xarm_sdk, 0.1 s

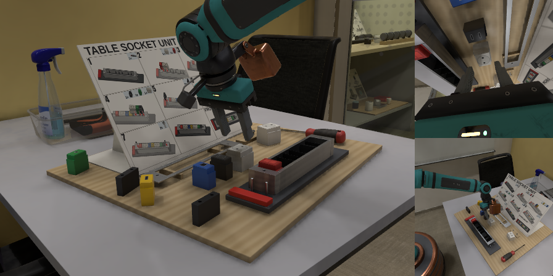R 780 90 97, 20 -35 -92, 87 50 0, 47. Camera 61 414 335, 90 -32 -30, -35 -94 -3
arm.set_servo_cartesian([780.4, 89.9, 96.8, 179.8, 23.7, 119.8])
arm.set_gripper_position(366)

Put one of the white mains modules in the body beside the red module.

arm.set_servo_cartesian([784.6, 83.1, 79.6, 179.8, 23.7, 119.8])
